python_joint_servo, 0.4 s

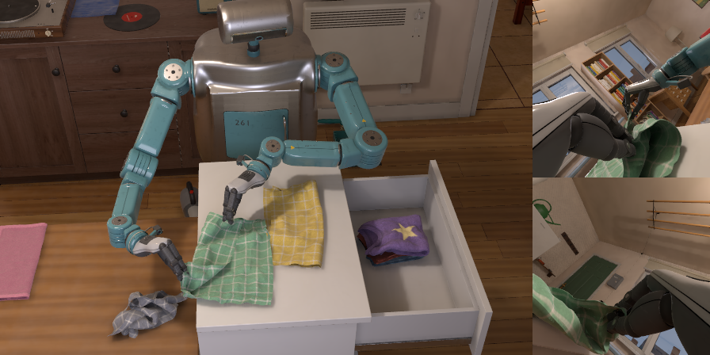R joints 63 23 -19 50 119 -45 -84, 754 -206 257, 62 60 -51, 37 35 86, 0, tips 15 40 126, 23 50 126, 4 47 126. L joints 85 19 -82 109 8 -58 72, 567 -90 262, 52 -34 -78, -65 44 -62, 0, tips 15 -39 126, 21 -50 125, 4 -48 126. Torso joints 241. Base. Camera 1986 -29 1600, -76 2 -65, 5 100 -2
right.servo_j([1.099, 0.395, -0.325, 0.868, 2.082, -0.778, -1.469])
right.gripper.move(0.000)
right.move_thumb(0.015, 0.040, 0.126)
right.move_index(0.023, 0.050, 0.126)
right.move_middle(0.004, 0.047, 0.126)
left.servo_j([1.478, 0.329, -1.435, 1.903, 0.146, -1.018, 1.248])
left.gripper.move(0.000)
left.move_thumb(0.015, -0.039, 0.126)
left.move_index(0.021, -0.050, 0.125)
left.move_middle(0.004, -0.048, 0.126)
torso.move(0.241)
base.move(0.000, 0.000, 0.000)

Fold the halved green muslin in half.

right.servo_j([1.219, 0.447, -0.502, 0.935, 1.911, -0.677, -1.155])
right.move_thumb(0.016, 0.050, 0.122)
right.move_index(0.021, 0.043, 0.123)
right.move_middle(0.004, 0.045, 0.125)
left.servo_j([1.564, 0.387, -1.429, 1.898, 0.349, -0.875, 1.138])
left.move_thumb(0.015, -0.051, 0.122)
left.move_index(0.020, -0.045, 0.123)
left.move_middle(0.004, -0.045, 0.125)
